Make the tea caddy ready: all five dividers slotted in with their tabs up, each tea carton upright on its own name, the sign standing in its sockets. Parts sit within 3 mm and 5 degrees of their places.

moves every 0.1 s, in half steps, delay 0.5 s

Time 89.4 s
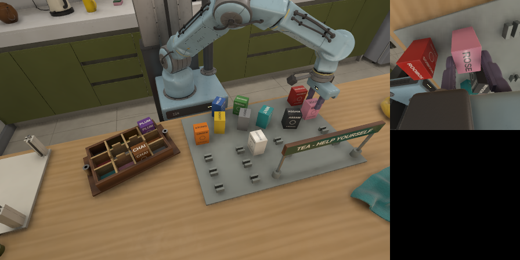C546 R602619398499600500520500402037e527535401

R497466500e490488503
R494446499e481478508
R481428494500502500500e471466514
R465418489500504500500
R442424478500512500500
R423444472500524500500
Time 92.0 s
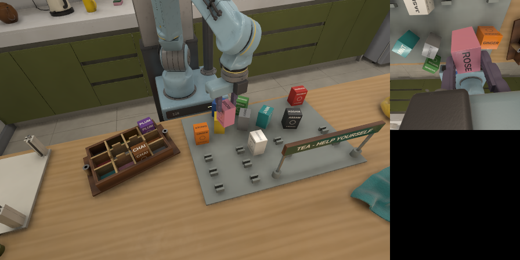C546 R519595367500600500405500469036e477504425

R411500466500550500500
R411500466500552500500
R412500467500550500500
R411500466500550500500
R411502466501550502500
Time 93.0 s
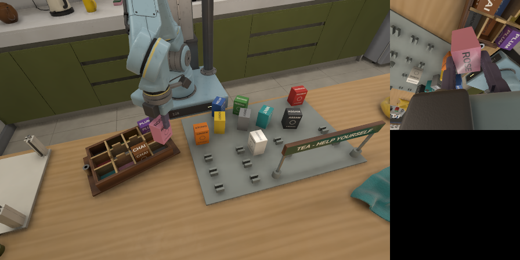C546 R471595349500600501419499559036e465507420

R449532480
R473530490498502501500
R493520497
R500508500500500500500
hold
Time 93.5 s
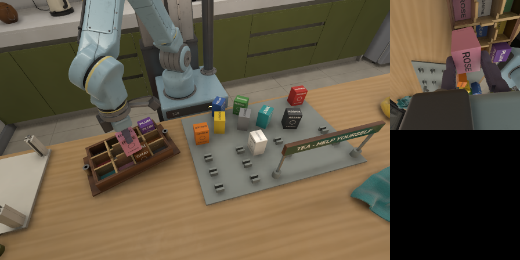C546 R448599340500600502448499585036e455513412

hold
R500504500
R500512500499500498500
R500522500
R500530500
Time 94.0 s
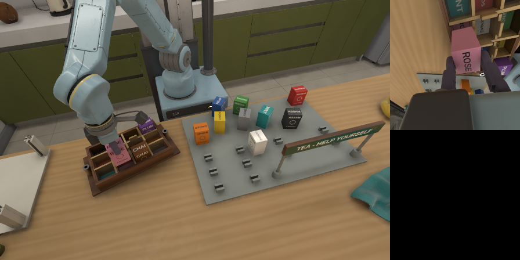C546 R442604338500600501450499586036e453515409

R502538499
R500542500
R500538500
R500530500
R500522500
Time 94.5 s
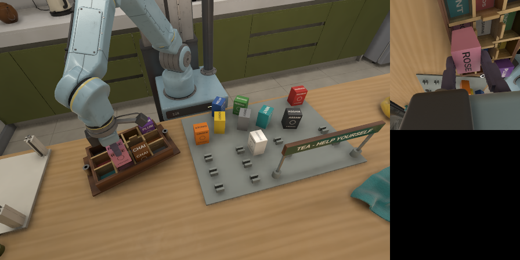C546 R442608338501600501450500586036e452516408

R500516500
hold
hold
R500500500
hold
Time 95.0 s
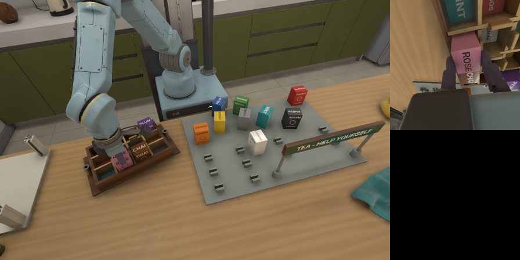C546 R443617338501600501450500587036e451519404

R500500500500500500510
R500500500500500500508
hold
hold
R500498500
R502490499
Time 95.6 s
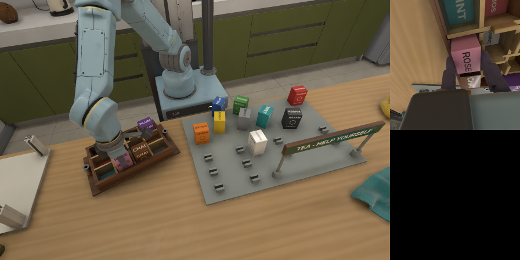C546 R443619338501600501450500586037e451520404

R503478498
R511464502
R524454510
R551456522500494500500
R576468534500488500500
R590478539500482500500
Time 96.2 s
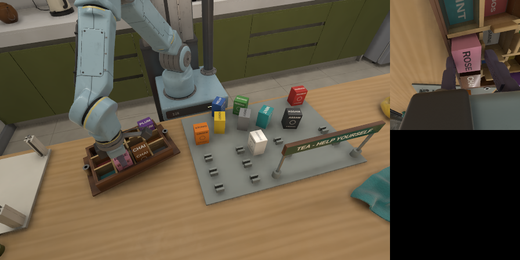C546 R443616338501600501450500587045e452519405

R594486541500480500500e535474534
R595492542501480502500e531480529
R595494542501478502500
R597496541500478500500
R595500542502478499500
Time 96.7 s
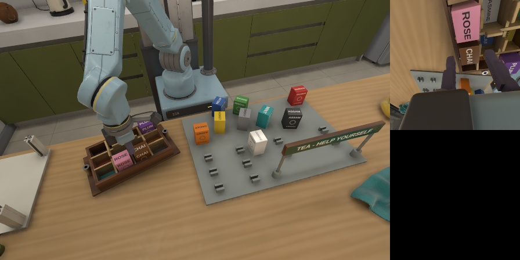C546 R458607344500600501443500582045e460511413

R595500542502478499500
R597500541500478500500
R595500542500478500500
R595500542500478500500
R595500542500478500500
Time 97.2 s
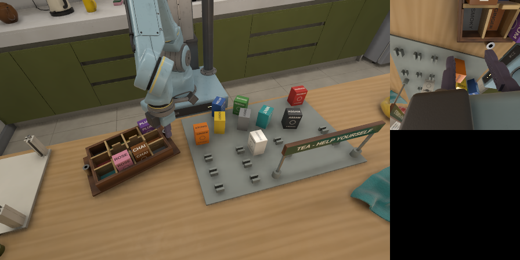C546 R484605356500600501428499569045e469507420

R597502541500478500500
R595504542502478499500
R595504542502478499500
R594506541500478500500e529508486
R591510540500480500500
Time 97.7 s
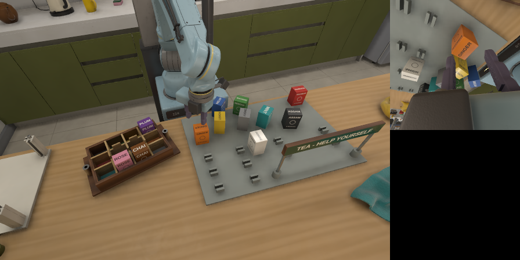C546 R507605366499600501416499555045e479505424

R580518536500486500500
R564522527500492500500
R539524516
R516522505
hold
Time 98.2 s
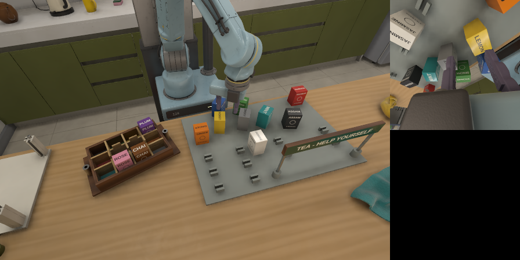C546 R535607378499600501406498535045e488506422

hold
R500500500
hold
hold
hold
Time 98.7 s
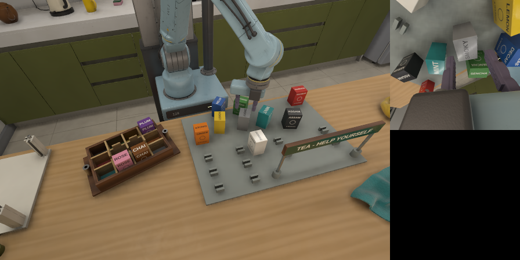C546 R545612382498600501405498531045e494509418

R500506500500500497500
R500514500
R498522501
R498528501
R498524501
R498518501
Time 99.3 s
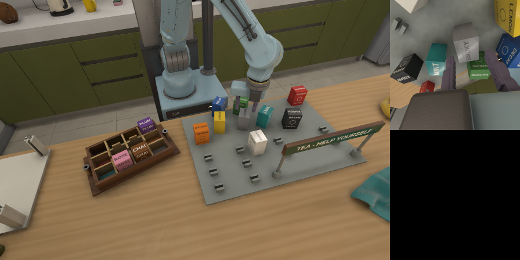C546 R545612382499600501405499531045e493509417

R498508501
hold
hold
R500500500500500500491
hold
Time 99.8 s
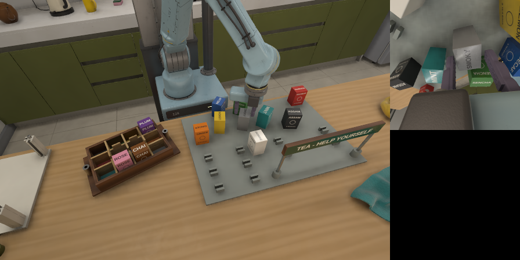C546 R545618383500600501405499531045e495511414

hold
R500500500500500500496
hold
hold
R500498500
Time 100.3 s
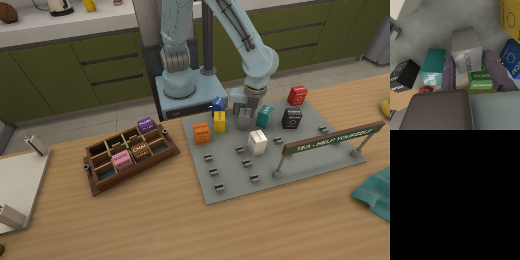C546 R544619383500600501405500531037e495511414

R500490500
R500476500
R494458499
R486444498500496500500
R469434491500486500500
R453434487500476500500
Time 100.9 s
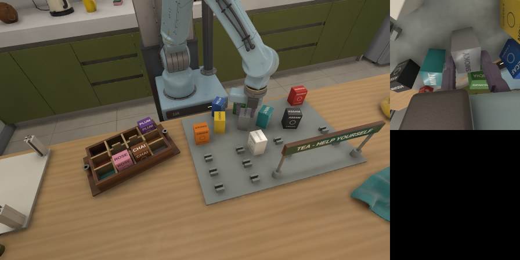C546 R544618383500600501405499531036e495511415

R445448485500464500500
R446464487500454500500
R448478486501452502500
R448482486501450502500e469494512
R448486486500450500500
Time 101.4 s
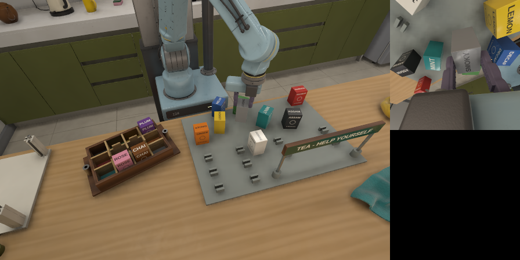C546 R538603381500600501402500522036e487505424

R448490486500452500500
R449492488500452500500
R448494486500450500500
R447496484500450500500
R448498486498452501500
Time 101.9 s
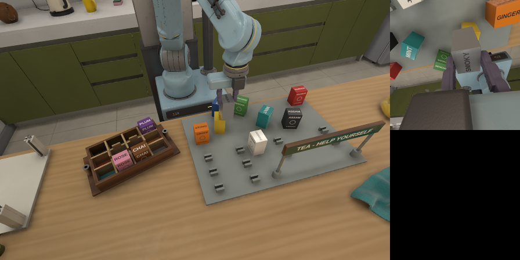C546 R522596377500600501404500473036e479502430

R448498486498452501500
R448498486500450500500
R448500486500450500500
R448500486500450500500
R448500486500450500500
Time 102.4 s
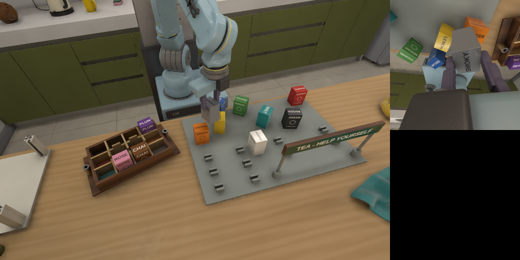C546 R510595373500600501422501437036e474501433

R447502484501450502500e472504496
R448502486498452501500e470504497
R448502486500452500500
R449504488500452500500
R448504486500450500500
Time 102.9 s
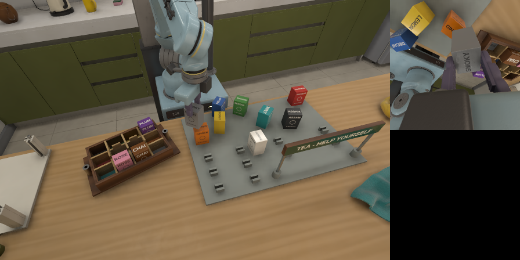C546 R496595370500600501459501409036e469501434

R446504487500450500500
R448508486500452500500
R448510486500452500500
R448512486500454500500
R445522485500462500500
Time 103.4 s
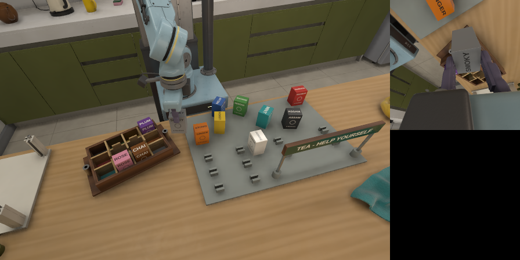C546 R480596366500600500509501400036e461503433

R451530486500476500500
R469530491500488500500
R485526496
R497514500
hold
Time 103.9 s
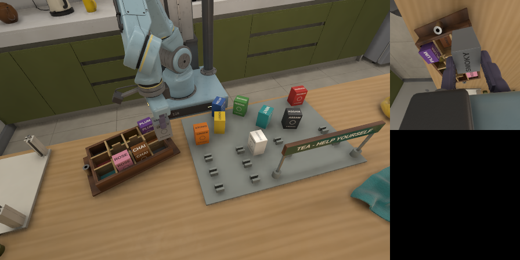C546 R467599362500600500545500411036e452506430

hold
hold
R500504500
R500508500500498500500
R500520500
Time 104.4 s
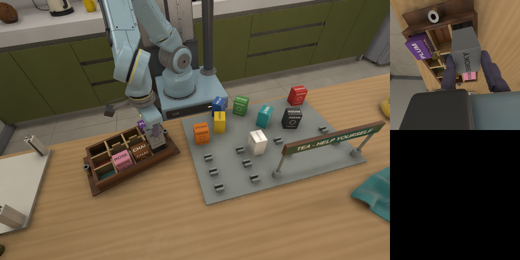C546 R463604361500600500550500413036e448508427

R500530500
R500538500
R500540500
R500538500
R500532500
R500522500
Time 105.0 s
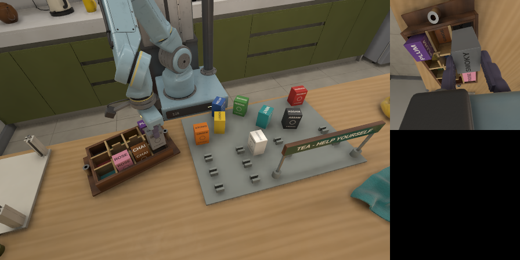C546 R463608361500600501551501414036e446509425

R500516500
hold
hold
hold
R500500500500500500510
